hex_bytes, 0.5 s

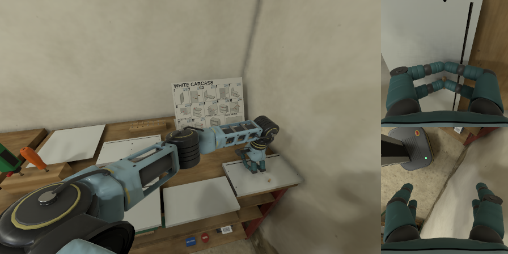R 356 364 12, 0 100 0, 77 0 63, 112, tips 19 -66 131, 19 66 131, -19 66 131, -19 -66 131. L 260 534 399, 0 100 0, -22 0 97, 0, tips 19 6 108, 19 -7 108, -19 -7 108, -19 7 108. Base. Head 37 38. Camera 555, 0 61 79, 100 0 0

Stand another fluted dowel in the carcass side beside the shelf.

8008008008008008000008008008008008008008008008008008008008008005EE800800800FFF8008008008008008008008107F88007F07F8800800800800800
